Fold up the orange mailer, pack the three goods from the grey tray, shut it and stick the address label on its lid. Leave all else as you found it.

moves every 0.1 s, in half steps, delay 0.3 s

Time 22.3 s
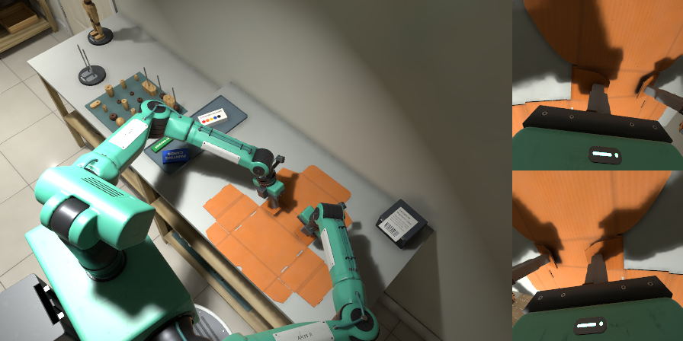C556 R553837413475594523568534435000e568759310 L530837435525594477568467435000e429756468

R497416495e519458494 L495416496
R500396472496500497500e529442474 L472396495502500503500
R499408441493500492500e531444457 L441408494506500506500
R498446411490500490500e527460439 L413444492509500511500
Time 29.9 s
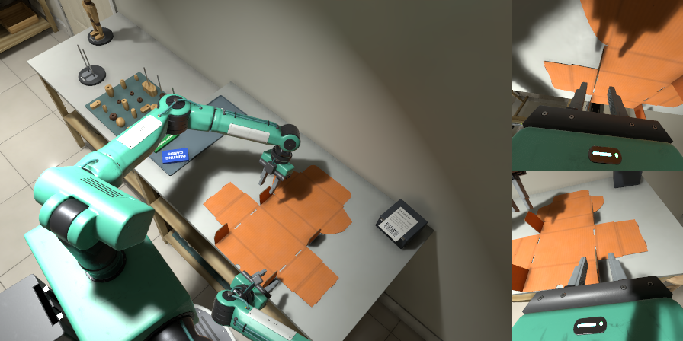C556 R523819364556558560573500431040e567770280 L520819444468589467572500431040e447745464

R487536510500504500500 L511558503481504520500
R491548508500504500500 L509566500484502516500
R497544502 L503550498
R496526497 L496526497
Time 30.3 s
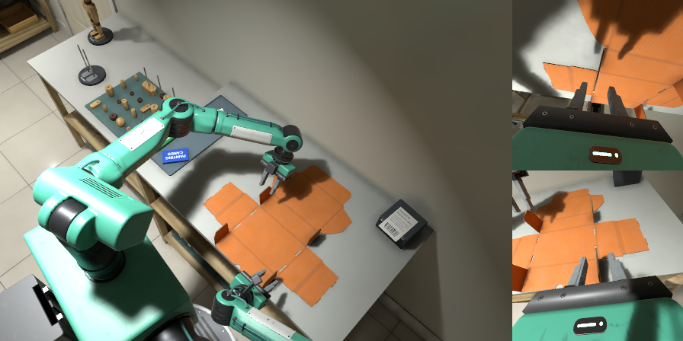C556 R522821365557557559572500431040e567771281 L521823444464586463572501430040e450747463

hold
hold
R500500500500500500460 L498500501500500500460
hold
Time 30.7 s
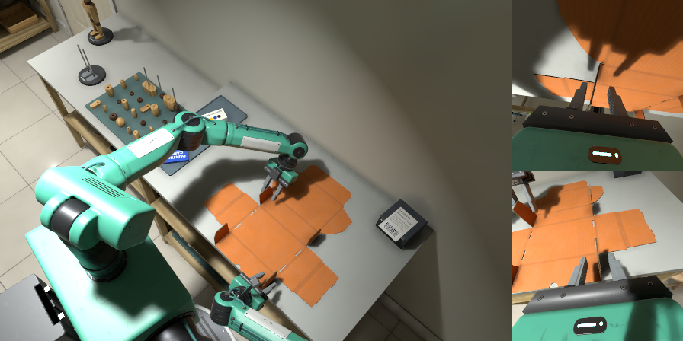C556 R522829365558557558571500430040e564776283 L522832444459582459571500430040e457754455

R499498498
hold
R499498498498500501500
R505494504488500511500e514478508
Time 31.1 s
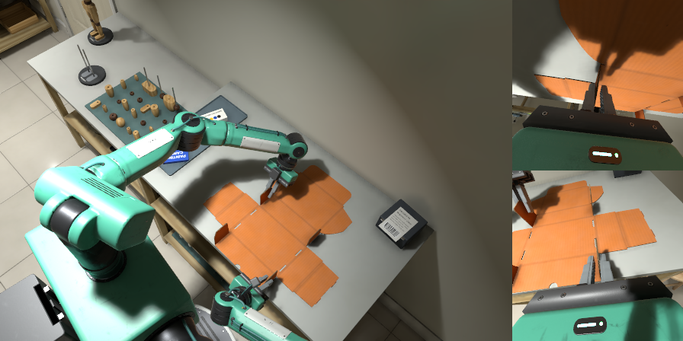C556 R522829365557558558571500430003e564776283 L522832444459582459571501430003e457754455

R509490508478500522500 L499496498503500496500
R511486512474500526500 L495494496512500489500e478482522
R510488513472500527500 L491490492522500478500
R510490513472500527500 L487488489526502474500
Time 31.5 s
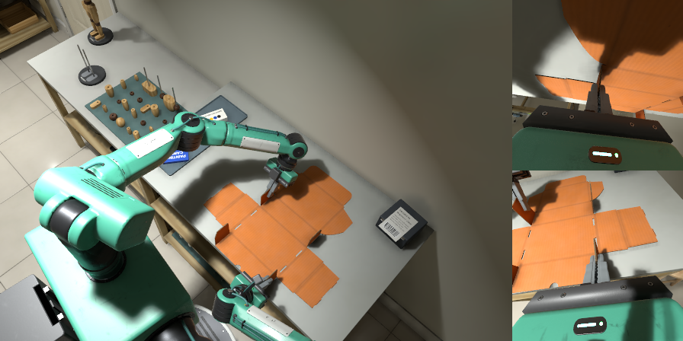C556 R523828366554564555571500430002e565774283 L522832444460582460571501430002e457754455

R512492514472502527500e520458514 L486490487525502472500
R515492514472502527500e519458517 L488490486525502472500
R514492517472502527500e515464519 L487492485525502472500
R514494517475502528500e511470519 L487494485525502472500
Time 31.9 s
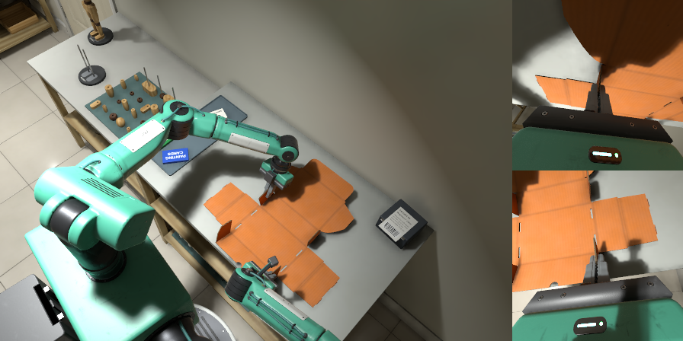C556 R525826368539583540571500430002e570766284 L521830443473593474571501430002e449749462

R514496517475502528500 L486496483525502472500
R514498517475502528500 L486498483526502474500
R515498519474502526500 L486500483526502474500
R515500519475502525500 L486502483525502475500
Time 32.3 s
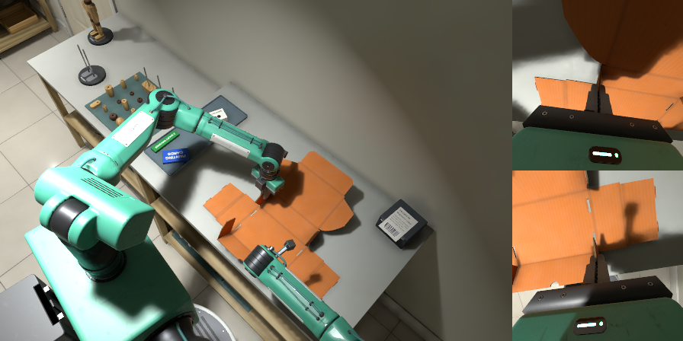C556 R528825371521596520571499430002e573758288 L519828441494600494572500430003e438745469

R515502519475502525500 L486504483525504475500e484502504
R515504519475502528500 L483508482525504475500
R515506519477502524500 L483510482526502476500
R515508519486502515500 L485512481526502476500
